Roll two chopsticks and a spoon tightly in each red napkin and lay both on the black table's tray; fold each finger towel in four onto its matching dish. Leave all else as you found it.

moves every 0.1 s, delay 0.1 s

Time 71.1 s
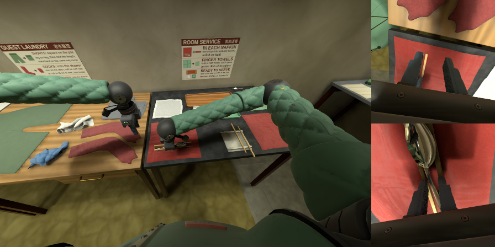C546 R484653352498597525510525404018e605573366 L444619352501600500490500599035e335529299 E493546

hold
R501491497
R501482495501500500504
R501477494
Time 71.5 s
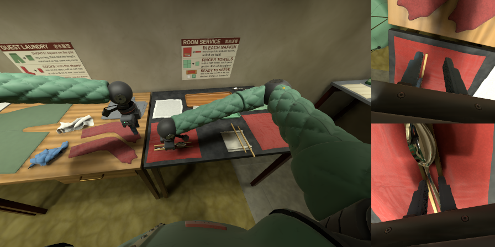C546 R484651351497597525510525404022e605573366 L443619352501600500490500599035e335529299 E493546

R502479494
R502486495
hold
R501499499
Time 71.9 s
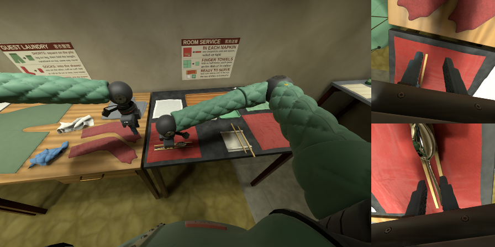C546 R485644349497597526510526404022e606569367 L444619353501600500490500599035e335529299 E493546

hold
L502499499
R504499498499500500500 L504502496
R508499496497500499504 L508506494
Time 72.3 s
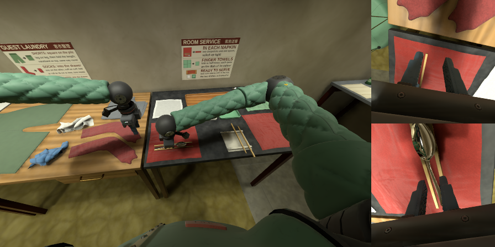C546 R485644349497597526510526404022e606569367 L444619352501600500490500599035e335529299 E493546

R513500494496500499500 L513511490
R517500493495500500503 L518516488500500500503
R521501491494500500500 L522520485
R523501489494500499504e522500492 L525523483
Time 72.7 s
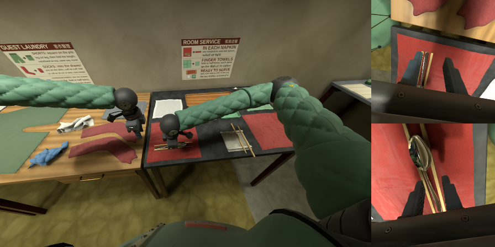C546 R490644347498598520510520402029e610570365 L449625349501600501490500599036e337531303 E493546

R524501489493500499500e522499491 L525523482
R524500489493500499503e524499490 L525524482
R524501489493500499500e525501489 L525524482
R524501489493499499503e524500489 L525524482
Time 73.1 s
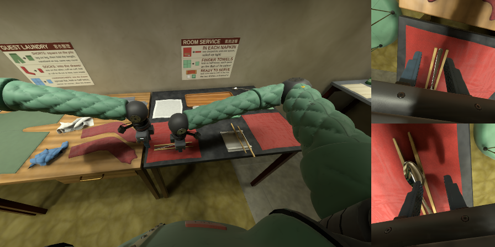C546 R499645343499599510510510401036e620569361 L459636342500600500490500599038e343536312 E493546

R522501490493499499500 L523522484500500500503
R519500491494500499500 L520519486e518513520
R514500493496500500500 L515513489
R510500495497500500500 L510509492
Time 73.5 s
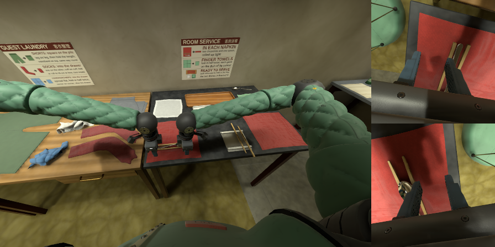C546 R507646339500600502511502401039e628569357 L467644336500600500490500599041e350542321 E493546

L505504495
R501499498
R500499499 L500499499
hold
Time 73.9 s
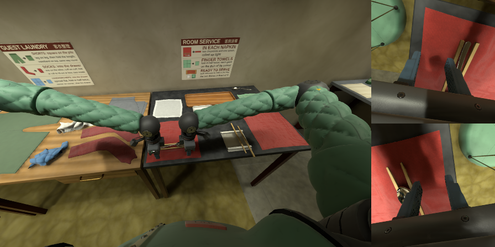C546 R509646339500600499511499401039e631569355 L469646334500600500490500599041e353544324 E493546

hold
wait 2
R499499499 L501499499
hold
hold
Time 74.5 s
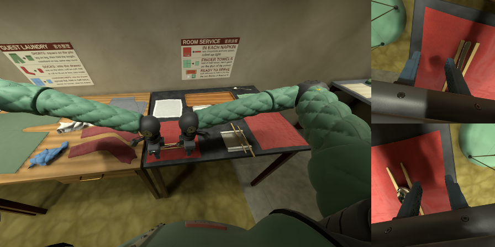C546 R509646339500600499511499401039e631569355 L469646334500600500490500599041e353544324 E493546

hold
R500508499 L500507499500500501497
R500517499500500500497 L500516499
R501522499 L500521500
R501519499 L500519500
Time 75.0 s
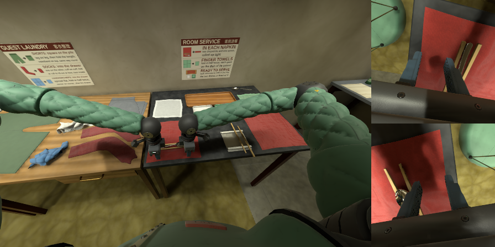C546 R509650339500600499511499401036e631571355 L469650334500600500490500599038e354546325 E493546

R500511499501500500500 L501512499500500500500
R500504499
L500498499500500500497
L500498499500500500497
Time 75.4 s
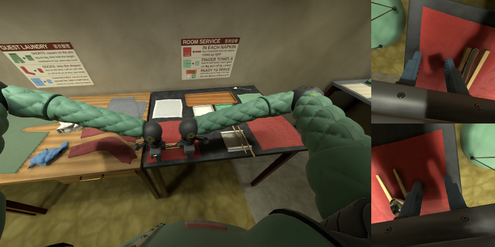C546 R509655339500600500511500401036e630574355 L469655334499600500489500599038e355550325 E493546

hold
R500499499
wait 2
L500499499
R500500499 L500500499
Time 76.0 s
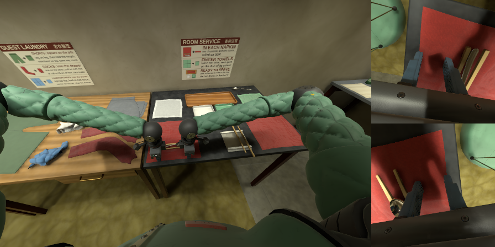C546 R509655339500600500511500401036e631574355 L469655335499600500489500599035e355550325 E493546

R500501499 L500501499
R500501499 L500501499
R500501499 L500501499
L501501499
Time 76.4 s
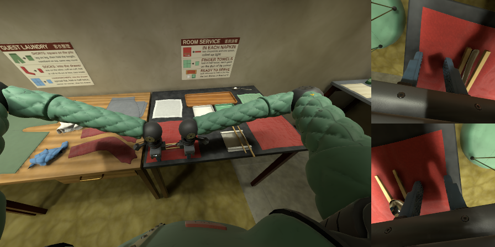C546 R509656339500600500511500401036e630575355 L469656335499600500489500599035e355550326 E493546

L501502499
hold
R500501499500500500494 L500501500500500500495
R500501500
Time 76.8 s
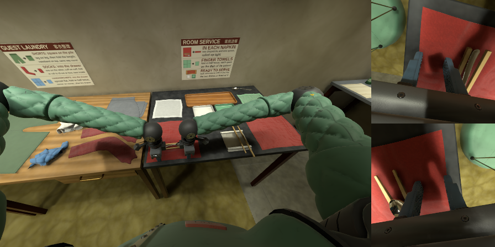C546 R509656339500600500511500401036e630575355 L469656335499600500490500599035e355551326 E493546

R500501501500500500490 L500501501500500500490
R500501502 L499501502
R500501502500500500495 L499501502500500500497
R500501502 L500501502
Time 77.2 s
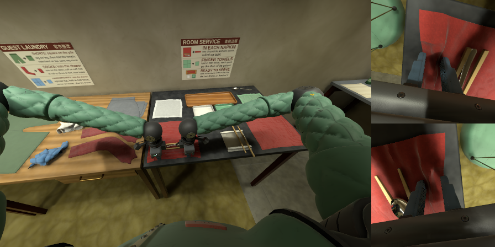C546 R509656340500600500511500401021e630575355 L469656336500600499490500599022e355550326 E493546

R500501502500500500496 L500501502500500500494
R500501502 L500501502
R500501502501500500495 L499501501500500500497
R500500502 L500501501
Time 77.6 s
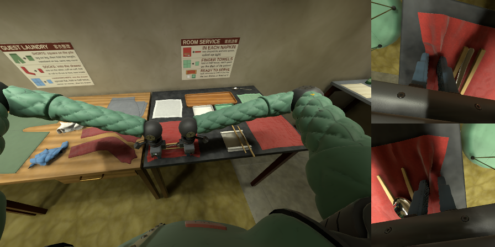C546 R509656341500600500511500401012e631575355 L469656337500600499490501599013e355550326 E493546

R500501502500500500497 L500501501501500500496
R500501502 L500500501
R500501502500500500497 L499501501500500500497
R500501502 L499501502
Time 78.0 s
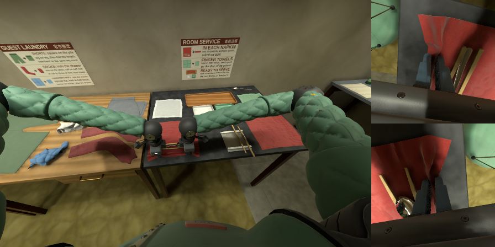C546 R509656342500600500511500401004e631574355 L469656338500600500490500599005e355550326 E493546

R500500502500500500495 L499501502
R500501502 L500501502500500501495
R500501502
hold
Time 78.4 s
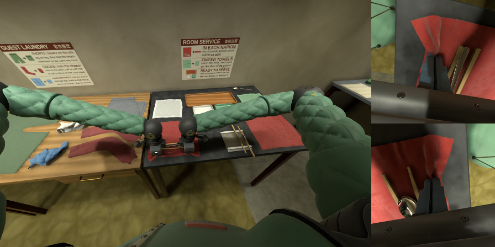C546 R509656343500600499511499401002e631574355 L469656339499600499490500599002e355550326 E493546

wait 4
R500499500 L500499500
R500497500 L499497500
R500495501499500500500 L499494500499500499500
R499492501 L500491500498500499500
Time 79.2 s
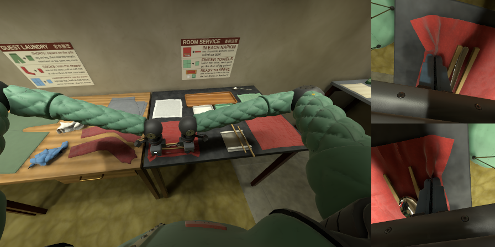C546 R509655343500600499511499401002e631574355 L469656339499600499490501599002e355550326 E493546

R499489501498501500500 L500489501498500499500
R500488502497500500500 L500489502497499499500
R500489504496500500500 L499489504497499499500
R499491505496500499500 L499491506496500500500
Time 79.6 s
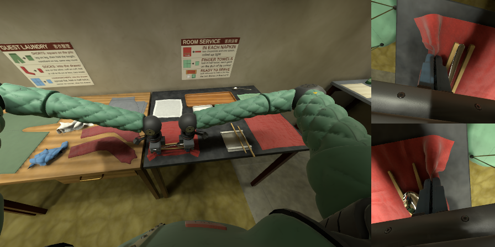C546 R509652344500600496510496401002e631572355 L469652340501600496489504599002e354548324 E493546

R499492507496500499500 L499492507495500500500
R499493508496500500500 L500493507495500499500
R499494509495500500500 L499494508495500499500
R499495508495500499500 L499495508495500499500
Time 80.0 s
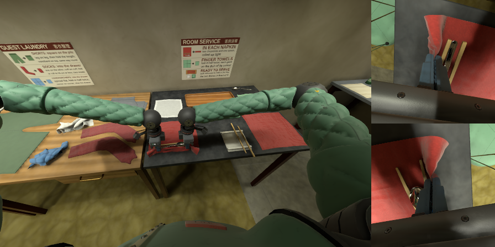C546 R508649347501600490510490401002e631571355 L468649343502599490489510599002e354546324 E493546

R499496509495500499500 L499495509496500500500e504497504
R499496509496500500500 L499496509496500500500
R500497510496500500500 L499497510496500500500
R500498509497500500500 L499499509496500500500
